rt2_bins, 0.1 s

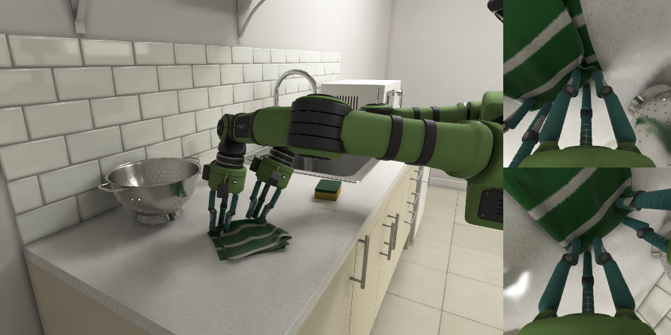R 558 182 22, 24 39 -89, 45 77 46, 24. L 606 266 21, 11 17 -98, 50 84 20, 24. Camera 151 819 383, 52 -80 -30, -84 -54 -2

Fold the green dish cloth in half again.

0 128 128 136 128 128 128 196 128 128 136 128 128 128 194
